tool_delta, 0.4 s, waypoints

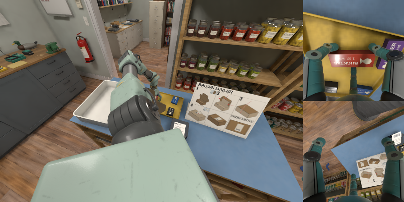R 420 274 0, 0 100 0, -26 0 96, 142, tips 0 -82 147, 71 41 147, -71 41 147. L 17 678 641, 0 100 0, -34 0 94, 85, tips 0 50 147, 43 -25 147, -44 -25 147. Base. Head 75 47. Camera 699, 0 73 68, 100 0 0

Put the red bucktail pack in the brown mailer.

R501499500500500500500 L500500500500500500495t500498500i498501500m503502500 B500500500
